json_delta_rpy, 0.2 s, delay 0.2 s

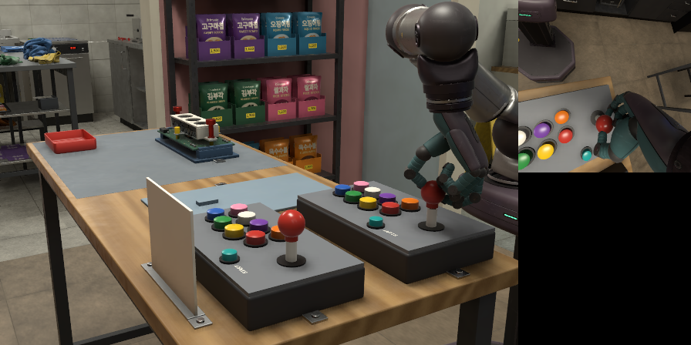R 503 265 89, 37 -34 -86, -64 58 -50, 16, tips 16 24 106, 18 66 107, 6 44 69, -10 40 62, -21 40 56. Camera 1038 922 363, -36 -89 -28, -92 38 -1

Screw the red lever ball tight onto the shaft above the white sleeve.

{"arm": {"position": {"x": -0.8, "y": -1.3, "z": 0.4}, "rotation": {"roll": -0.4, "pitch": 0.2, "yaw": -23.5}, "grip": 0.01, "thumb": {"thumb_x": 0.7, "thumb_y": -1.5, "thumb_z": -0.6}, "index": {"index_x": 0.7, "index_y": 1.2, "index_z": 0.2}, "middle": {"middle_x": 0.2, "middle_y": -0.1, "middle_z": -2.0}, "ring": {"ring_x": 0.0, "ring_y": 0.0, "ring_z": -0.9}, "little": {"little_x": -0.8, "little_y": 0.6, "little_z": -1.2}}}
